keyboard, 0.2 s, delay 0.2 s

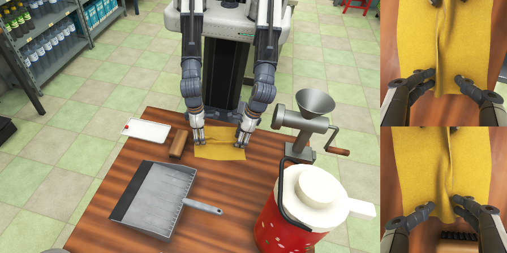R 51 768 643, 18 98 -6, -9 -4 -99, 32, tips 0 -24 145, 12 23 147, -12 26 147. L 196 767 629, -20 98 -2, 9 4 100, 34, tips 0 28 146, 12 -23 147, -12 -23 147. Camera 1526, 1 74 67, 100 -1 0

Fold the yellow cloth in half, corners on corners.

R> x24 thumb 0 15 -6 index 0 -10 -4 middle 0 -11 -4 L> x28 thumb 0 -16 -7 index 0 12 -5 middle 0 13 -5
